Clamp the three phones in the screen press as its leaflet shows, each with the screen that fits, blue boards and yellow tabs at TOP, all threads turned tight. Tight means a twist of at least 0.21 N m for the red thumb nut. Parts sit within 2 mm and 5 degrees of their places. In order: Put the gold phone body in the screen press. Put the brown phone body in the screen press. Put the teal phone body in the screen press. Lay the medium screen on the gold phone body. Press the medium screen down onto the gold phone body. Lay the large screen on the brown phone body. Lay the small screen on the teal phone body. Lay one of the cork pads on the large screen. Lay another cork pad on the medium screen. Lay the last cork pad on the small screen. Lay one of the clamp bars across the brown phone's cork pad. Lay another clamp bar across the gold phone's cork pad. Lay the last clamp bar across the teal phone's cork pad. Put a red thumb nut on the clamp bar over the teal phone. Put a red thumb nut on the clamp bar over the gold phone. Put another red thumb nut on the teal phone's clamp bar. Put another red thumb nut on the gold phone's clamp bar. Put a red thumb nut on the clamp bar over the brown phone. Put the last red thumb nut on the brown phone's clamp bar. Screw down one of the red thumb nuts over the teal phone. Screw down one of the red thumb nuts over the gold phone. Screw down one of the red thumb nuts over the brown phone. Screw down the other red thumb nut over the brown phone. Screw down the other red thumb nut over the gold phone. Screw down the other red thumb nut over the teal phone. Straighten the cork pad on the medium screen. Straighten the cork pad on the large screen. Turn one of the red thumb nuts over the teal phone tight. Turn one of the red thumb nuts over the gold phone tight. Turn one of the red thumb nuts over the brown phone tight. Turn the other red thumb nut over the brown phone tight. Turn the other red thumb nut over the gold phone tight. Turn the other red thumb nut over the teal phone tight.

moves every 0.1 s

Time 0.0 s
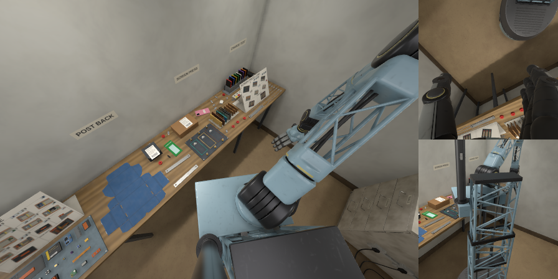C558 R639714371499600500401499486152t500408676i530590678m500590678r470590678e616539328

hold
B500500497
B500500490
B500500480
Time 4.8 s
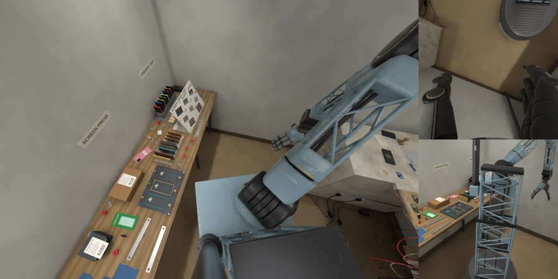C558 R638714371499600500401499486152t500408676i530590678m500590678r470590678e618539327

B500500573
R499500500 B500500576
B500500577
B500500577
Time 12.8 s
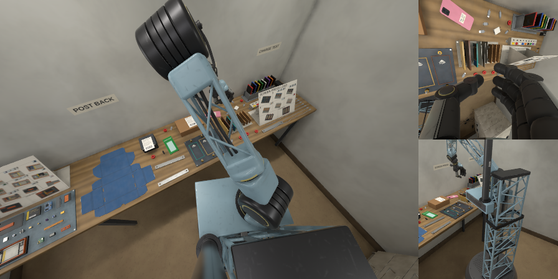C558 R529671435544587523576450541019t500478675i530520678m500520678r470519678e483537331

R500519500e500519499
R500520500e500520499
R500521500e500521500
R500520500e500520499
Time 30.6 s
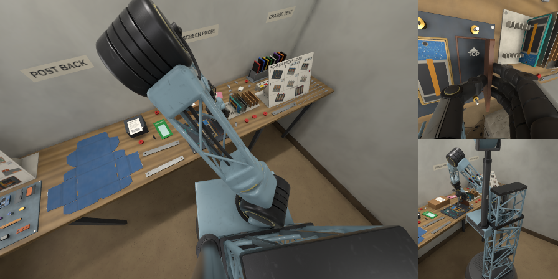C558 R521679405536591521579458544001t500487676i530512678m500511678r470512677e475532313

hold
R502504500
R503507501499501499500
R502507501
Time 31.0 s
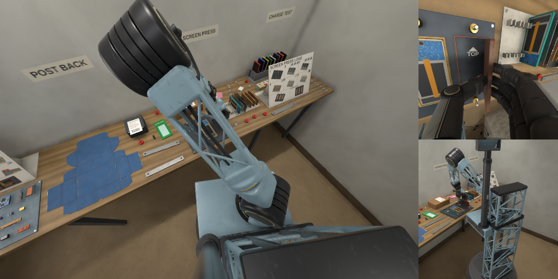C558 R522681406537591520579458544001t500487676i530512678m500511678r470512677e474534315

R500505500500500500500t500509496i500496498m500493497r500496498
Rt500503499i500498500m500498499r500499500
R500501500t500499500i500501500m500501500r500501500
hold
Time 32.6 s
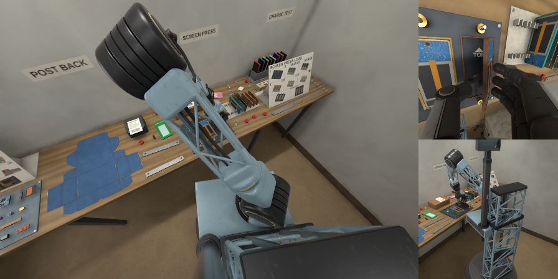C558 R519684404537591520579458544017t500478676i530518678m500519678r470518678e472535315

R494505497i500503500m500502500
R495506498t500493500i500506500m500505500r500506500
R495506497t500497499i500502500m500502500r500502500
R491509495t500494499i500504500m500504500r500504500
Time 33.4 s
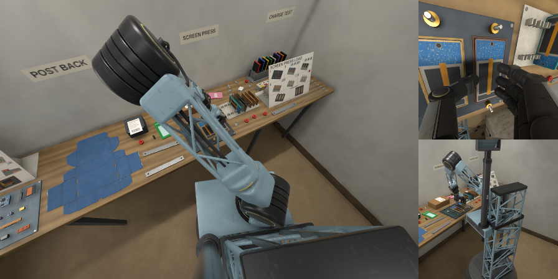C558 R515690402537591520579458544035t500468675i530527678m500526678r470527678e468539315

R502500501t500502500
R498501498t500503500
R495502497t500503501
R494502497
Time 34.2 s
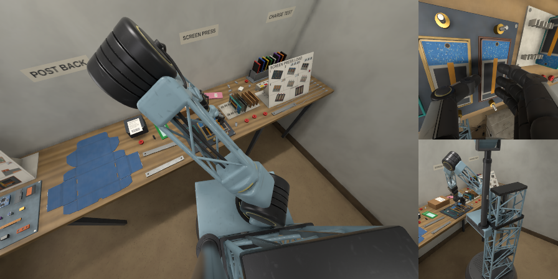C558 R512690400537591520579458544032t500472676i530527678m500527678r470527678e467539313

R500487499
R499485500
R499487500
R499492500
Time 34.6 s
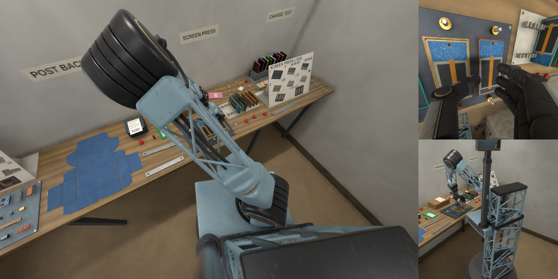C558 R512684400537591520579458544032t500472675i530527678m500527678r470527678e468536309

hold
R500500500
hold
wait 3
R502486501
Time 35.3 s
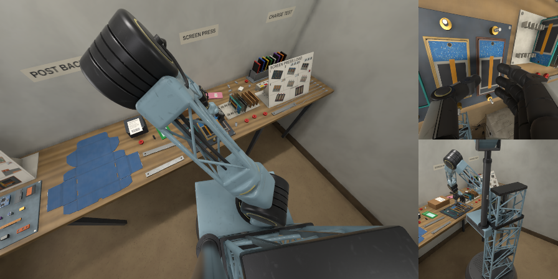C558 R511684400537591520579458544032t500472675i530527678m500527678r470527678e468536309

R505474505501500499500t500501500i500498500m500498500r500499500
R517479520i500499500m500499500
R529492536501500498500t500504499i500497499m500497499r500498499
R537499544501500498500t500502500i500498500m500498500r500498500
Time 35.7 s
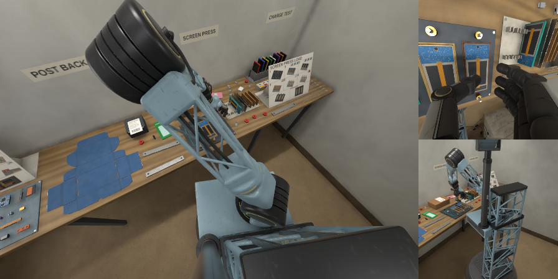C558 R518676408538590521579456544029t500473675i530525678m500525678r470526678e472534311

R537498543502500498500t500501500i500499500m500499500r500499500
R537498543502500498500t500504499i500498500m500498500r500498500
R536500544502500497500t500501500i500498500m500498500r500499500
R536500543502500497500t500503500i500496500m500496500r500496500
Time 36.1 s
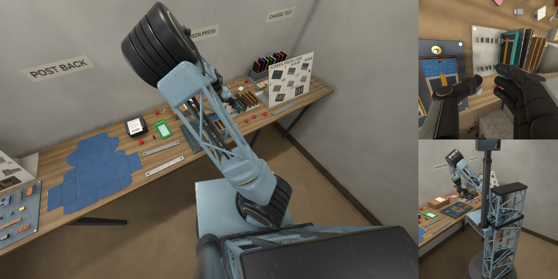C558 R535676427542588522577453543024t500476675i530523678m500523678r470524678e477539328

R535499541502500498500t500503501i500496500m500496500
R531501535502499499500i500496500m500496500r500496500
R523502527502499499500t500500501i500501500m500501500r500500501
R512501514t500503499i500498500m500498500r500498500
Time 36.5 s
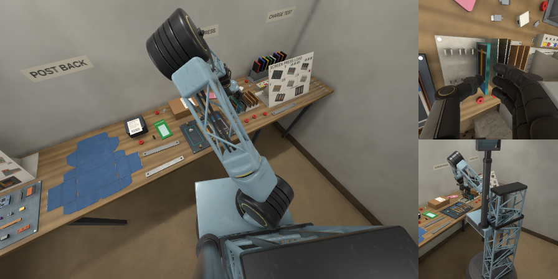C558 R548676443543587524576450542018t500478676i530519678m500519678r470521678e483544341

Rt500501500i500499500m500499500r500499500
Ri500499500m500499500
Rt500505498i500498499m500498499r500497499
Rt500501500i500499500m500499500r500499500
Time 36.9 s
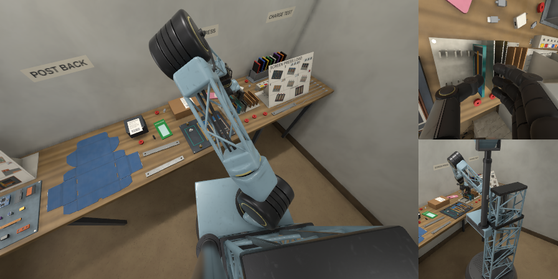C558 R549676444544587525576450542014t500480675i530518677m500518677r470519678e484545342

R500500500t500501500
Rt500503499i500498500m500498500r500498500
Rt500507498i500497499m500497499r500496499
Rt500499501i500501501m500501501r500500501
Rr500501501
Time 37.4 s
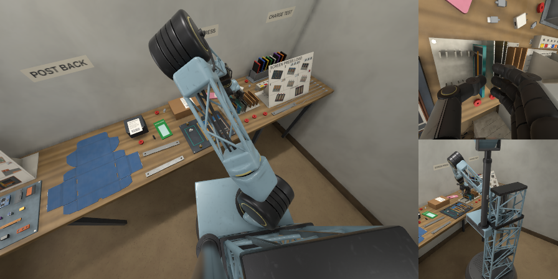C558 R549676444544586525576450542010t500483675i530517678m500517678r470517678e484545342

R500502500i500502501m500502501
R500509500
R501516499499499499500
R501517499
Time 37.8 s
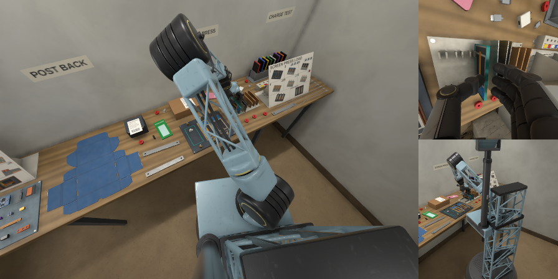C558 R549681444544586524575450543014t500480676i530518678m500518678r470518678e483547343

R500514499500499500500
R499510499
R499508499
R499507500
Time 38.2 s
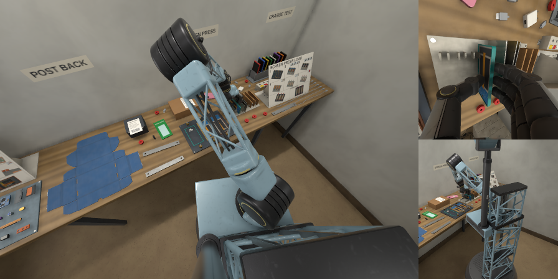C558 R548685443544586525575450543015t500480676i530518678m500518678r470518678e482549345

R499506499t500502500i500498500m500498500r500498500
Rt500505500i500494500m500494500r500494500
R499501500
Rt500505500i500494500m500494500r500494500
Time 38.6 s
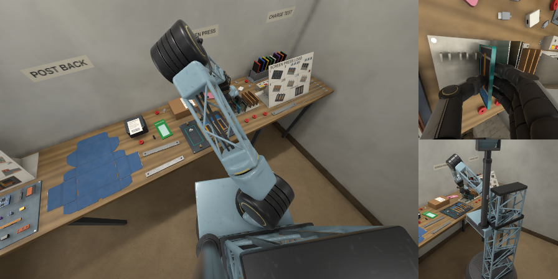C558 R548687443544586525575450543007t500483676i530514678m500514678r470514679e482550346

Rt500502500i500494500m500494500r500494500
Ri500499499m500499499r500499499
Rt500506497i500497498m500497498r500497498
Rt500512495i500496497m500496497r500496497
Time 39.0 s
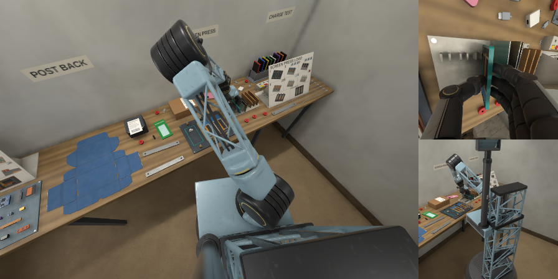C558 R548687443544586525575450543003t500484676i530512678m500511678r470511678e482550346

Rt500515493i500494497m500494497r500494497
hold
Rt500513494i500494498
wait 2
R501494500499500502500
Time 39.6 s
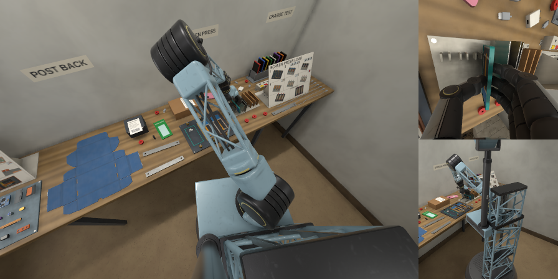C558 R548687443544586525575450543002t500486675i530511678m500511677r470510677e482550346

R501489500497501505500
R503487501494501510500e534480506
R502486502492501514500e541480508
R498478500493501512500e532480500
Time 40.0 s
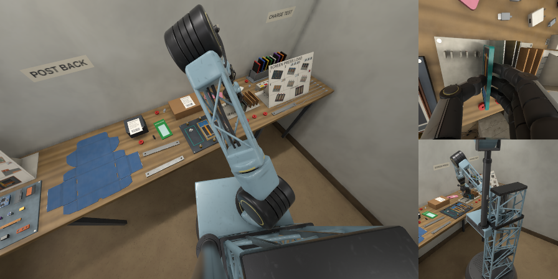C558 R548682443532593518581463545002t500486675i530511678m500511677r470510677e494543347

R492471495496500507500e516480489
R478475488499500503500e499483481
R468486482499499502500e488487477
R466494480499494501500e491488478
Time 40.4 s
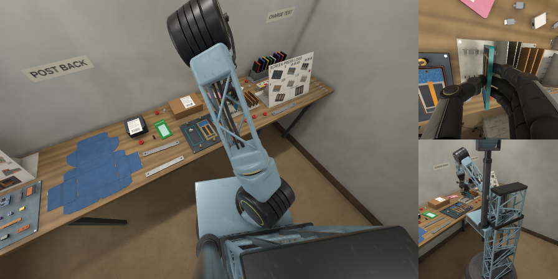C558 R540672439526596514583471547002t500486675i530511678m500511677r470510677e495536340

R471498480498489501500
R479499483497485502500
R483500485497481502500
R482500482496472503500
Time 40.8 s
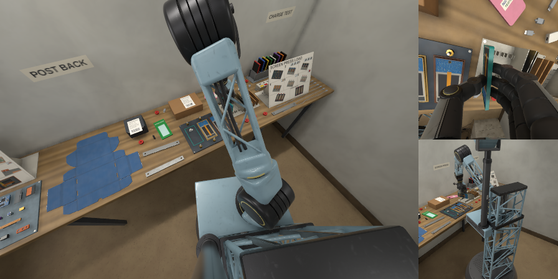C558 R529672431520597516571474565002t500486675i530511678m500511677r470510677e498529333

R479500478494463504500
R478499476492459504500
R476500475492457503500
R474500474492457502500
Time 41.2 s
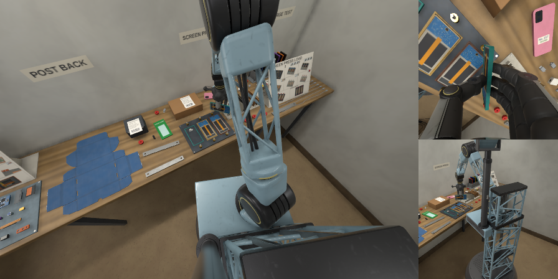C558 R519672421506599514522485596002t500486675i530511678m500511677r470510677e514520330

R475500475491457501500
R475500476491457500500
R474501475491457499500
R474500475492457497500
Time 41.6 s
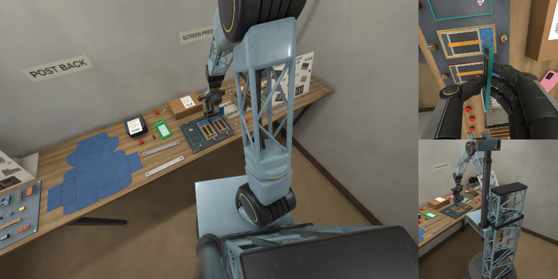C558 R507672410501600504459497591002t500486675i530511678m500511677r470510677e521518329

R474500475493457496500
R473500475494458495500
R473500475494458494500
R473500474496457493500e485500492
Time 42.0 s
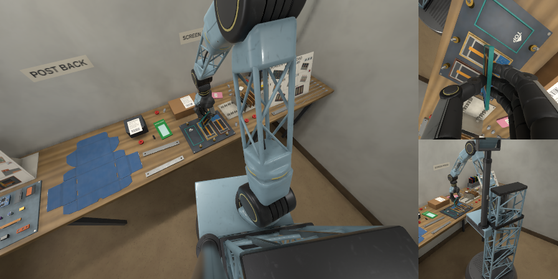C558 R495672399508600498412509547002t500486675i530511678m500511677r470510677e520517328

R473501474497457492500
R473500473499458492500
R474501475500459492500
R479501479500466493500
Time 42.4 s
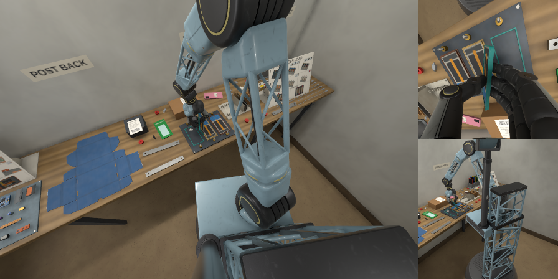C558 R484673388520598505403520484002t500486675i530511678m500511677r470510677e513516322

R483503483500474495500
R486509487500481497500
R489516488500487498500m500495499r500496499
R492522491500493499500
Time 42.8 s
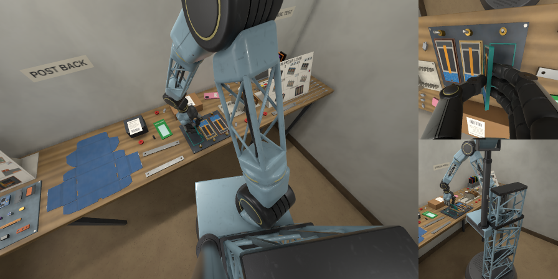C558 R478677381523597512414526455002t500486675i530511678m500511677r470510677e508517320

R495522495
R498514498500500500500
hold
hold
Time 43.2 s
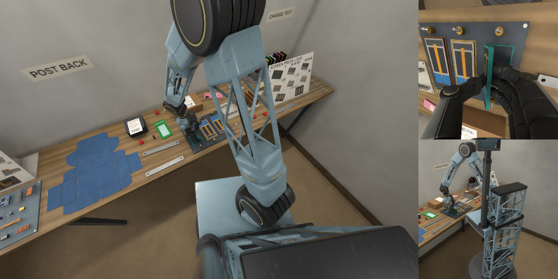C558 R476683380523597512415526453002t500486675i530511678m500511678r470511678e504520323

hold
hold
hold
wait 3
R499503501
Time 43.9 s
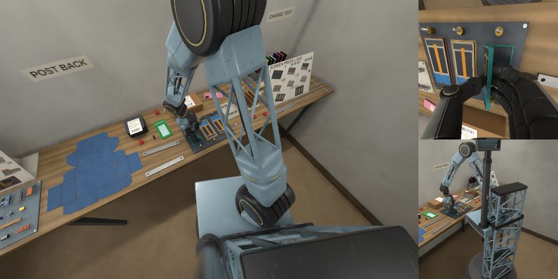C558 R476683380523597512415526453002t500486675i530511678m500511678r470511678e504520323

R498506502499500500500
R498507502
R500505501t500510496i500495499m500496499
Rt500503499i500498500m500499500r500498500
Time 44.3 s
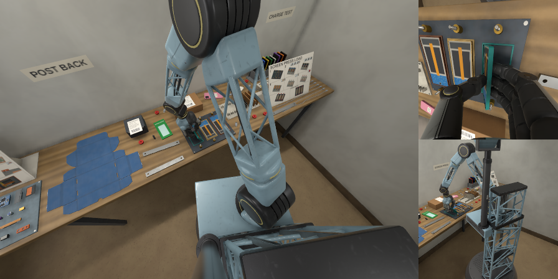C558 R476686381523597511415526453002t500486675i530511678m500511678r470511678e503522325

R500500500t500499500i500501500m500501500r500501500
hold
Ri500501499r500501499
Rt500499500i500501500m500501500r500501500
Rt500498500i500502500m500502500r500502500
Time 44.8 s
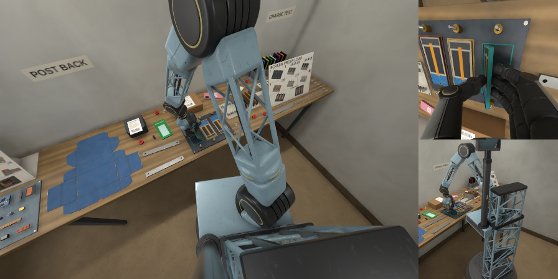C558 R476686381523597511415526453006t500484676i530513678m500513678r470513678e503522325

hold
hold
Rt500500499
R500500500r500501500
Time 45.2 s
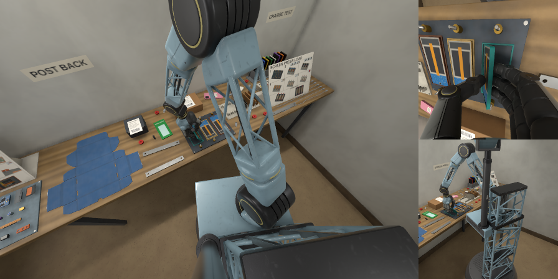C558 R476686381523597511415526453008t500483675i530515678m500515678r470515678e503522325

R499501500501500499500t500497500i500504500m500504500r500504500
R498501499502500498500t500499501i500502500m500502500r500502500
R497501497502499497500t500495501i500505500m500505500r500505500
R496501497502499496500t500498501i500501500m500502500r500501500
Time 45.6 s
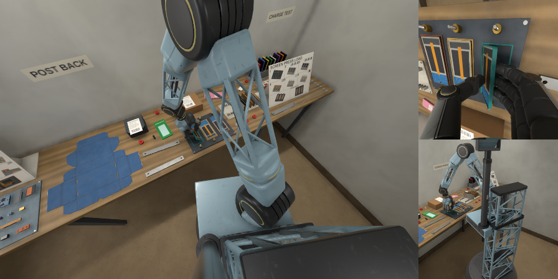C558 R475687380526596514417529453015t500480676i530518678m500518679r470519678e500522324

R496501498503500496500t500495500i500504500m500505500r500504500
R496502498503500497500t500499500i500501500m500501500r500501500
R496502497502500497500t500496500i500504500m500504500r500504500
R497503498501500497500t500499500i500501500m500500499r500501500
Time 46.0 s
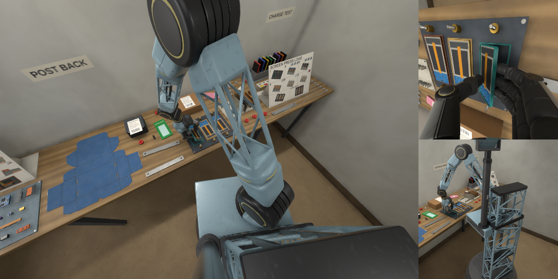C558 R473687379531594517418535454021t500477676i530522678m500522679r470522678e495524322

R493506496t500495500i500504500m500504500r500504500
R491509494t500495500i500505500m500505500r500504500
R496506497t500495500i500504500
R504502502
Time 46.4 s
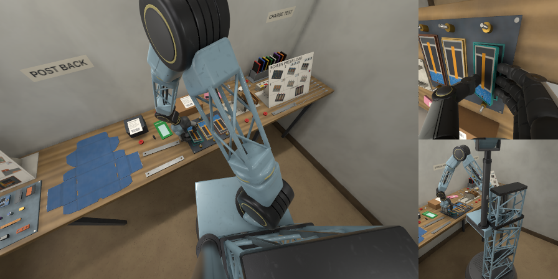C558 R471690378532593517419536454031t500472676i530526678m500526678r470526679e492526323

hold
hold
R498501498
R496502497
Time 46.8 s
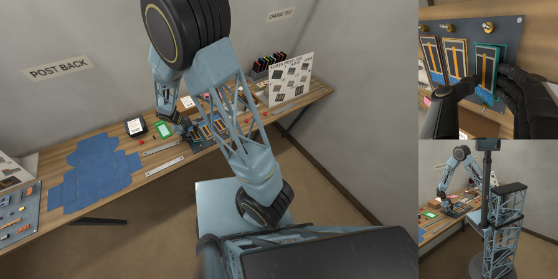C558 R471690378532593517419536454032t500471676i530527678m500527678r470526679e492526323

R494502497
R494501497
R496499498
R497496498
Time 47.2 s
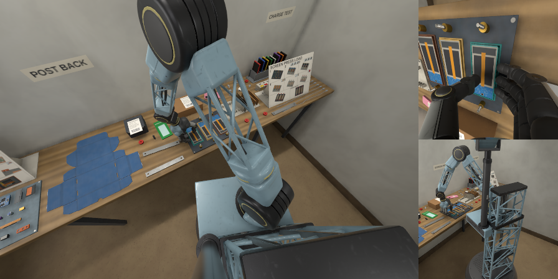C558 R469691377532593517419536454032t500471676i530527678m500527678r470526678e490527323

R498491499
R498486499
R498484499
R497485499
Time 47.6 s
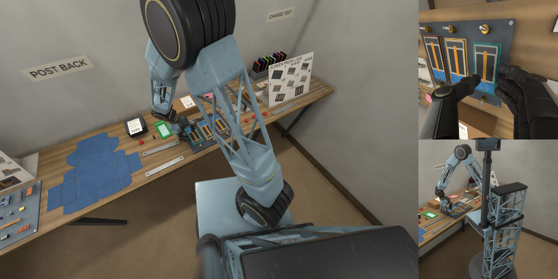C558 R468685376531593517419536454032t500471676i530527678m500527678r470526678e493524320

R498491499
hold
hold
hold
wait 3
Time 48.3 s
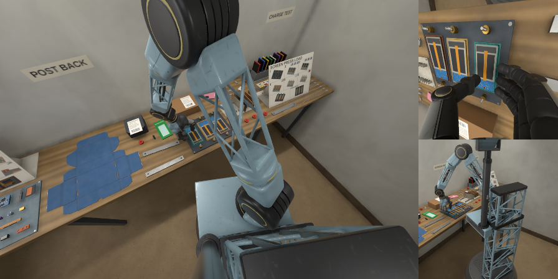C558 R468683376532593517419536454032t500471676i530527678m500527678r470526678e494523319

R500485500500501500500
R502471502500505502500t500501500i500499500m500499500r500499500
R513466510501517507500
R526472521502529512500t500502500i500498500m500497500r500498500
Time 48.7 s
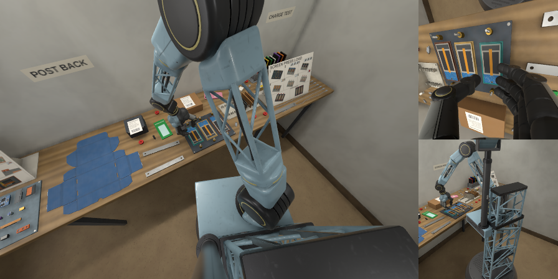C558 R471672379528595513410530470031t500472676i530526678m500526678r470526678e502518316

R537484530504538516500t500503499i500498499m500498499r500498499
R543494534505542518500t500502500i500498500m500498500r500498500
R545499536505543518500m500499500r500498500
R545499537506543518500t500504499i500498500m500498500r500497500
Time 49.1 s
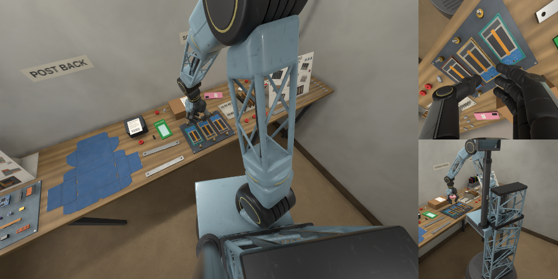C558 R489669394509599509406505533027t500474676i530524678m500524678r470523678e516514318

R545499536507543518500t500502500i500498500m500498500r500498500
R545500535507543518500t500503499i500498499m500498499r500498499
R545501535509542516500t500500501i500499500m500499500r500499500
R542500534511541512500t500501500i500499500
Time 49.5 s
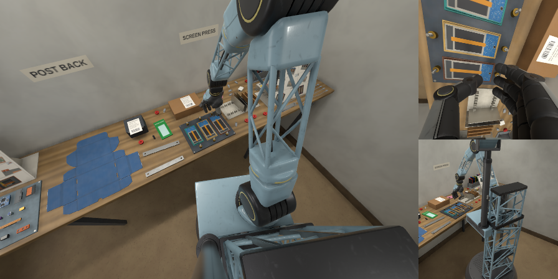C558 R508669410493598521447479582023t500476676i530522678m500522678r470521678e528513322

R534500527511535506500t500505499i500497500m500498500r500497500
R527500522511528501500t500503500r500498500
R523501520511525499500t500503500i500499500e472505498
R521501517510523498500t500505498i500497499m500497499r500497499e468507499
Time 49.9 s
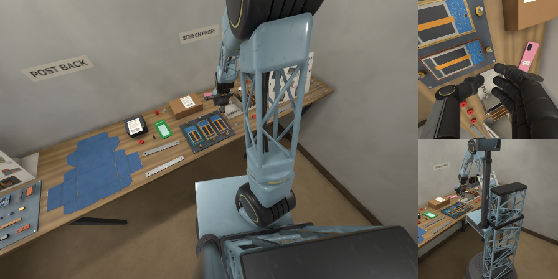C558 R520669419501593536483465592018t500479675i530520678m500521678r470519678e523514322

R517501515509520497500t500501500i500498500m500497500r500499500e462509499
R514500514508518496500t500502500i500499500m500499500r500499500e457512498
R514500514508517496500t500505499i500498500m500498500r500497500
R515500515508517496500t500500501i500499501m500499501r500499501
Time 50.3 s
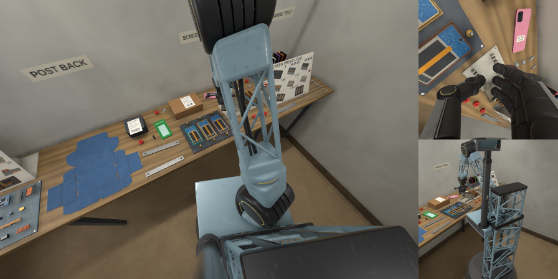C558 R529669427518588545512453588012t500483675i530518678m500518677r470517678e508518322

R516500517509520496500t500500501i500499500m500499500r500499500e445525502
R519501520510524496500t500498501m500500501e440533504
R522501522511526495500i500499500m500499500e437541507
R521501523512526495500t500501500i500500501e441545509
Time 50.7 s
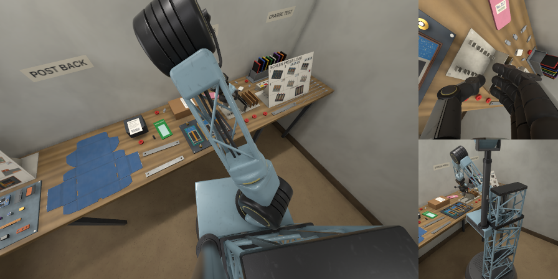C558 R538670434535581546536442574013t500482676i530517678m500518678r470517678e486531325

R521501523512526495500t500503499i500499500m500498499r500499500e448548512
R521502522511526495500t500501500m500498500e456549516
R519506521510524495500t500501500i500498499e464550519
R517515518509521495500t500499500i500499500m500500501e469553522
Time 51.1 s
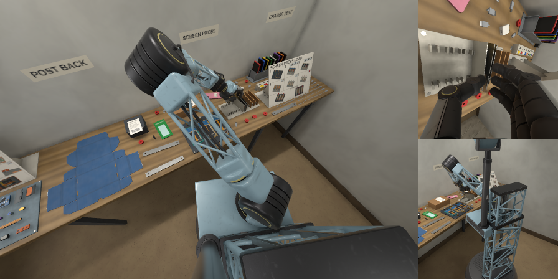C558 R549672445559571539557429542009t500483675i530516678m500516678r470516678e470549333

R512518514507516496500t500501500m500499500
R505511507t500499500
Ri500499500
R500499499500500499500
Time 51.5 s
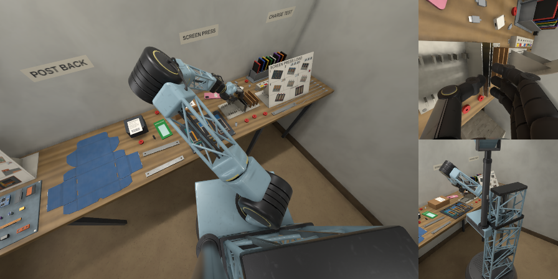C558 R552676447565567536559426532009t500483675i530515678m500515678r470516678e464561338

hold
hold
hold
Rt500501500
hold
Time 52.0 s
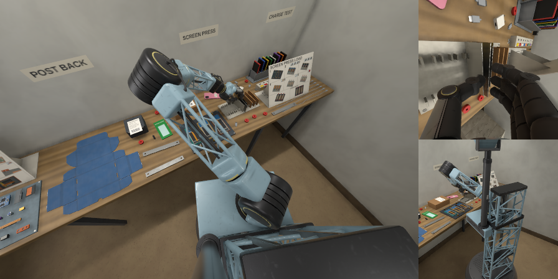C558 R552676447565567536559426532009t500483675i530515678m500515678r470516678e463562338

hold
R503510500501497500500
R504520500501494500500
R503520500500495500500
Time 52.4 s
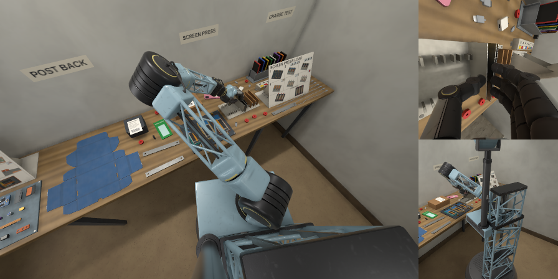C558 R553681447563567539557425535009t500483675i530515678m500515678r470516678e462565339

R501512500
R499506499
R497503498
R496502497r500499500
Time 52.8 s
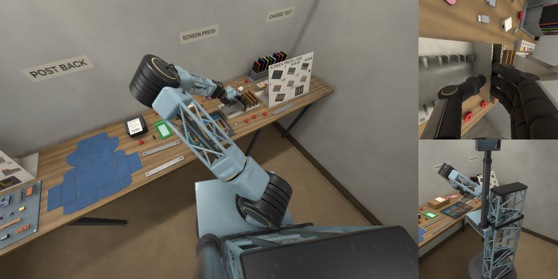C558 R552683447563567540556425535009t500483675i530515678m500516678r470516678e461567340

R496502497
R496501497
R496499497
R497497498
